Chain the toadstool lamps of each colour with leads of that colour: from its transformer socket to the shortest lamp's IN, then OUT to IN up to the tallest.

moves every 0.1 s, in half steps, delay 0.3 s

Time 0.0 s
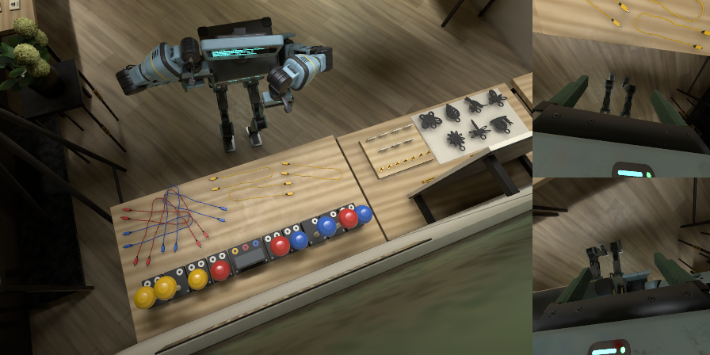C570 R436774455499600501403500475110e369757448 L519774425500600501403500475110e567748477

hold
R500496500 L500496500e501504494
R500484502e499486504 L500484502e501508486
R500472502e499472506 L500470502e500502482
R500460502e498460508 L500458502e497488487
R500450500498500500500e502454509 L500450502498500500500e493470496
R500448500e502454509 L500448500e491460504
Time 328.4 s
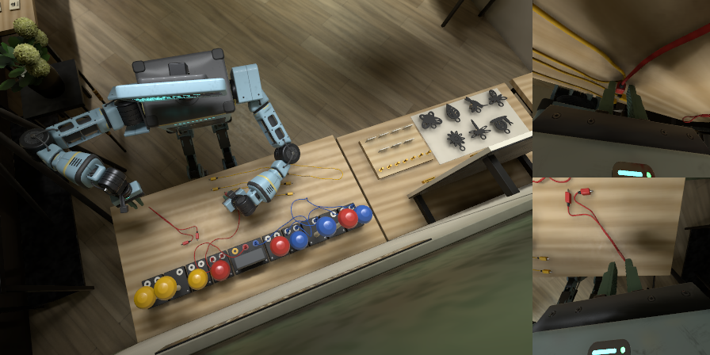C570 R378806328510598485415500447016e302751368 L464851356455577546429500430021e535808392

hold
hold
L500504502
L499500504500500500479
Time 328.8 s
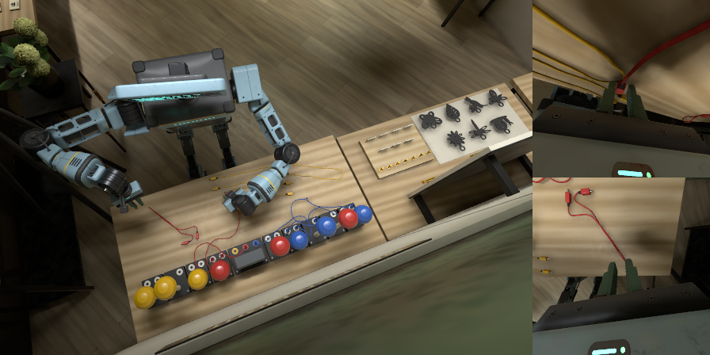C570 R378806328510598485415500447016e302751368 L464851356455577546429500430021e535808392

hold
hold
hold
L500498500
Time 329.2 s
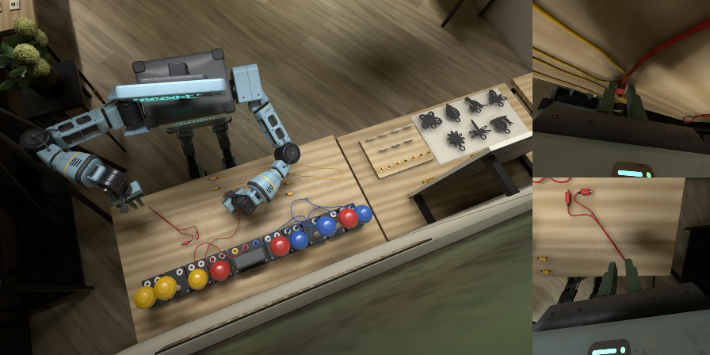C570 R378806327510598485415500447016e302751368 L464851356455576546429500430014e536808392

L500486500497500497500
L502470499493502494500
L512444493483506486500
L527424484473510475500
L549430469466512469500
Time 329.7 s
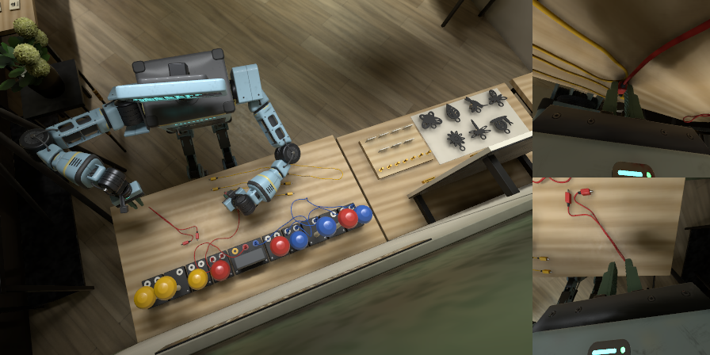C570 R378806327510598485415500447016e302751368 L464850357456577545429500430013e536807392

L570448457462514468500
L586464449460514468500e531440501
L589474445460514468500
L590480443458514469500
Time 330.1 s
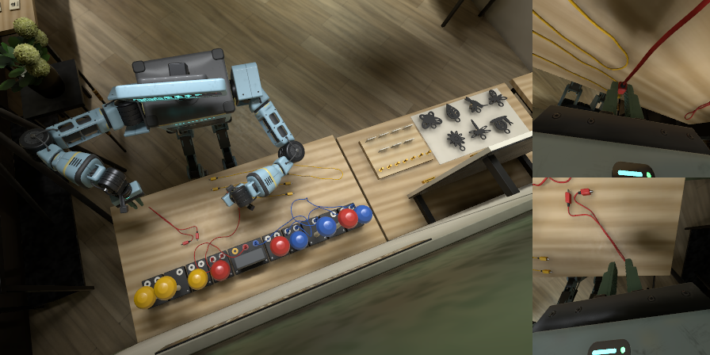C570 R378806327510598485415500447016e302751368 L470836353472591532424499435013e540797389

L590486443458514471500
L590490443458514471500
L590494441457514473500
L587502437455514475500
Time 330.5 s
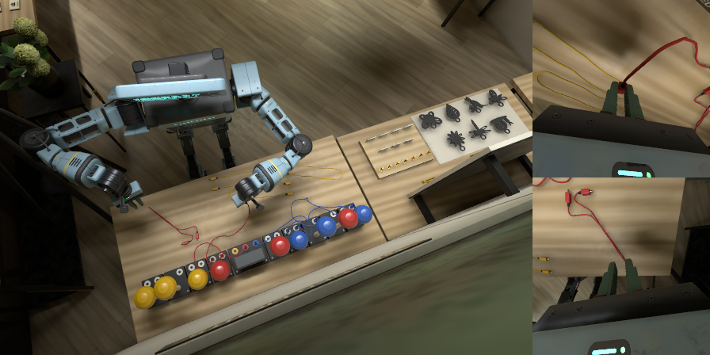C570 R378806327510598485415500447016e302751368 L489830341497600503417500444013e547786391

L582508431454514477500e530500538
L572518425454514477500e521508532
L558524421456512479500e509520521
L542528428464510485500e502524511
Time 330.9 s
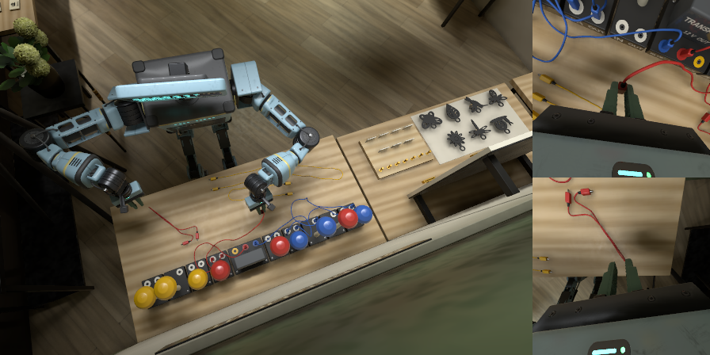C570 R378806327510598485415500447016e302751368 L509829327516594470411500454013e554784399

L529528441476508490500e496522501
L516520459
L508514475496500499500
L503506486
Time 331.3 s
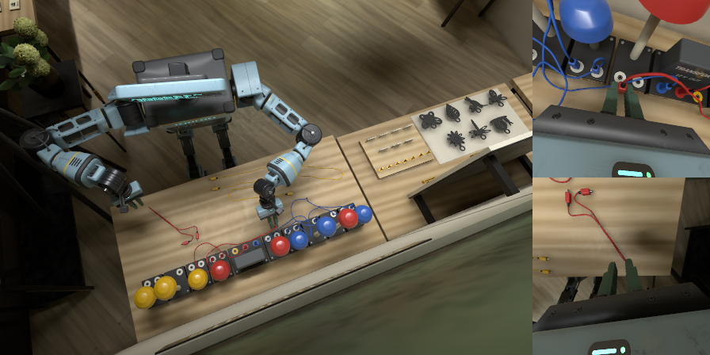C570 R378806327510598485415500447016e302751368 L522834311525577441407500462013e557787404

L501504494500500502500
hold
hold
hold
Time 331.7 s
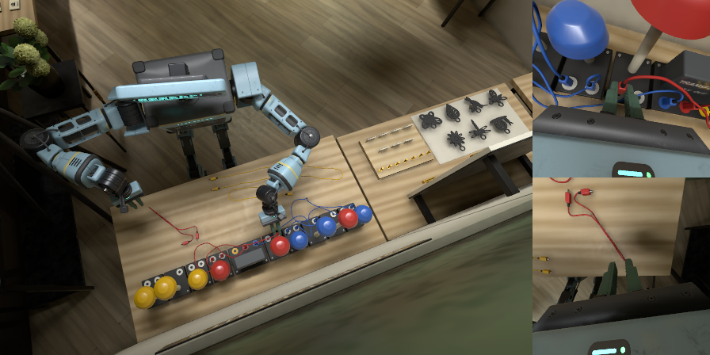C570 R378806327510598485415500447016e302751368 L525837304525573436407501464013e555789402

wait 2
L503500497496500499500
L504500493493500496500
L507506489
L505510487
